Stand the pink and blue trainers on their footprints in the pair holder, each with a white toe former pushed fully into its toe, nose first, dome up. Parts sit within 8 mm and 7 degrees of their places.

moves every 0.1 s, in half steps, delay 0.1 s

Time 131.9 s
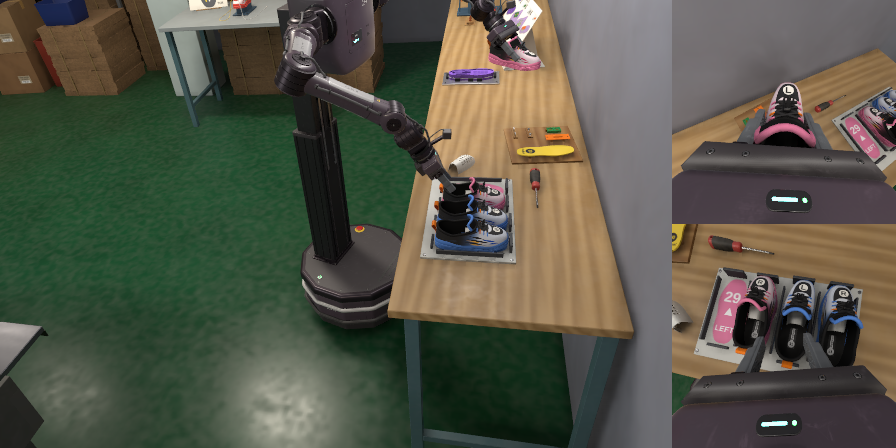C537 R564727590556583505507501400055e460629588 L644681703553564445428500430053e577625811

R522512611503468483500e523514499
R520516610505470482500e532516500
R518520609505470482500
R518522609504470484500
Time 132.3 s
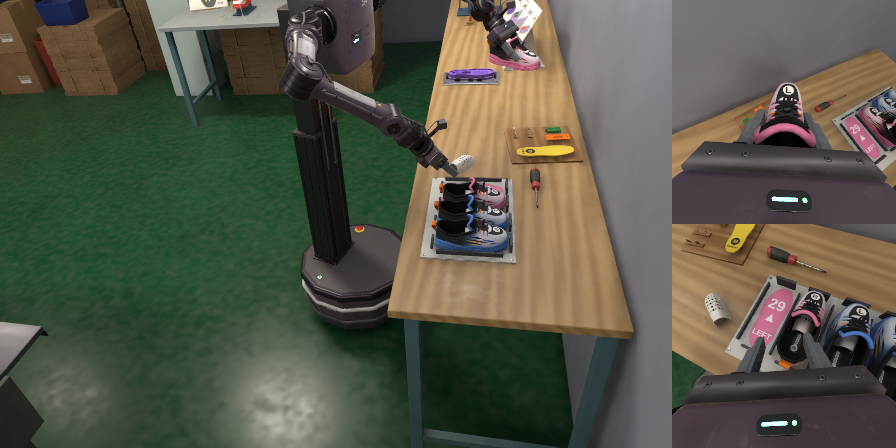C537 R568730615563575521531502405055e463632588 L644681703553564445428500430053e577625811

R517528607506470485500
R518534602506470485500
R514542600508472486500
R513544597508474486500
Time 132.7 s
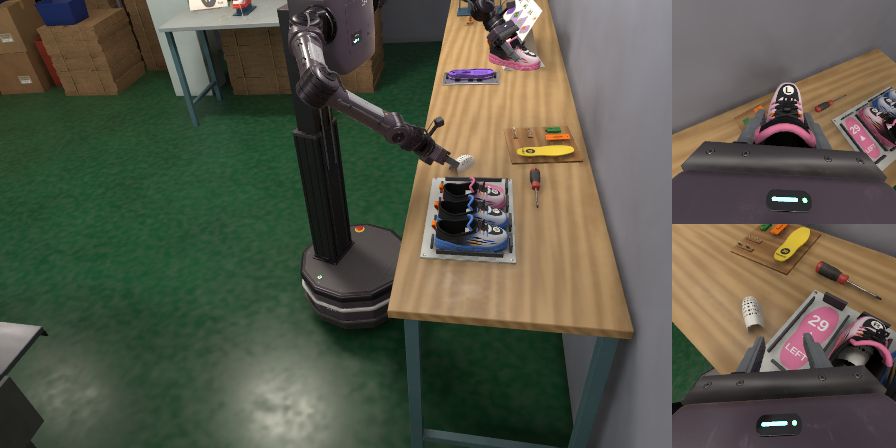C537 R572737638564566539552501414055e473639590 L644681703553564445428500430053e577625811

R512542588507476488500e558546524
R511536573506478490500e555536525
R505524551504484493500
R501514531505492496500
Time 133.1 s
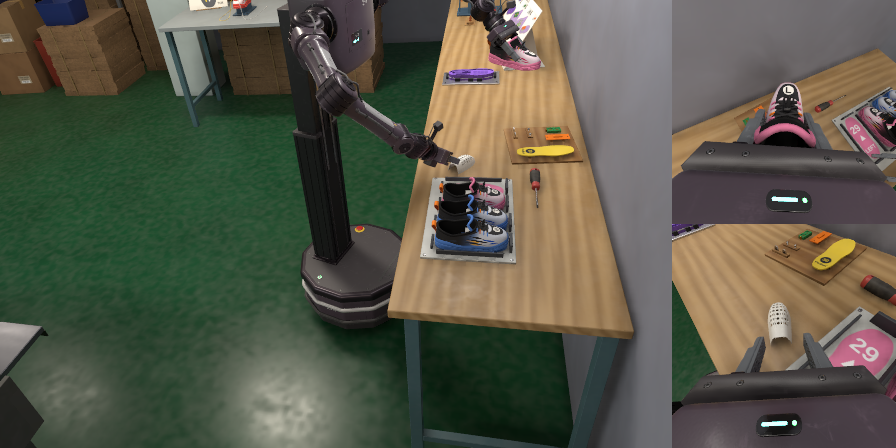C537 R575746656561559554566500425055e485649595 L644681703553564445428500430053e577625811

R499506513
hold
R498496499498500499500
hold
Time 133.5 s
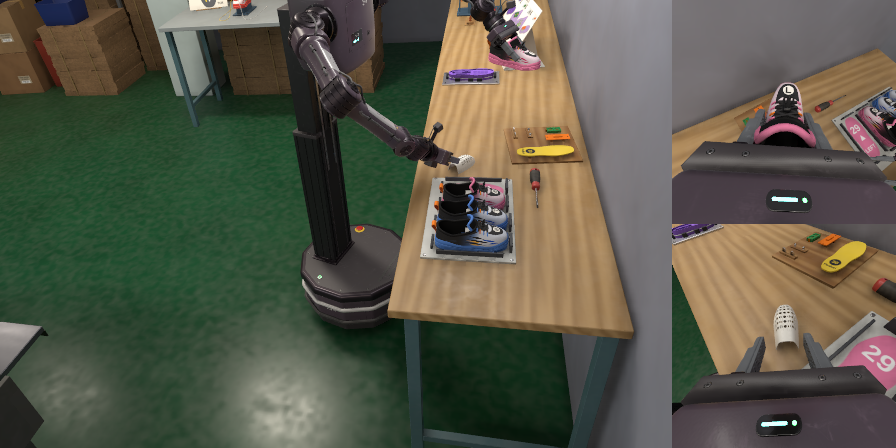C537 R576748659560557556568501426055e487652596 L644681703553564445428500430053e577625811

hold
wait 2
R498500496
hold
hold
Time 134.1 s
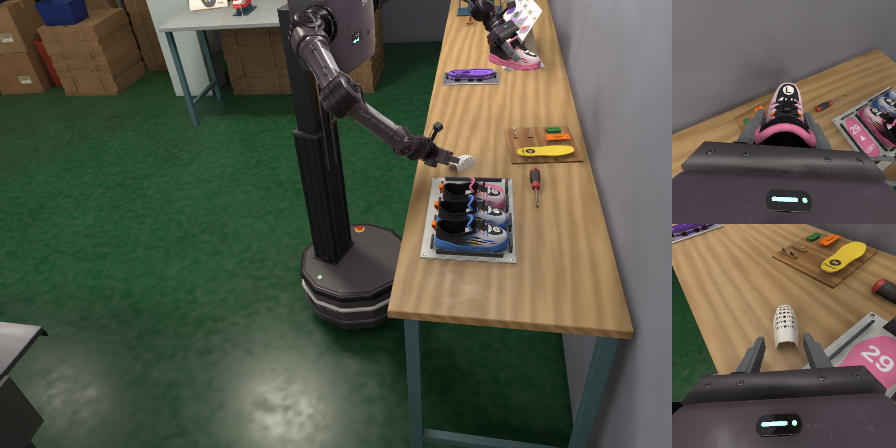C537 R576747659560557556568500426055e487651596 L644681703553564445428500430053e577625811

hold
R501504503
R506514506
R512524511
R516532516
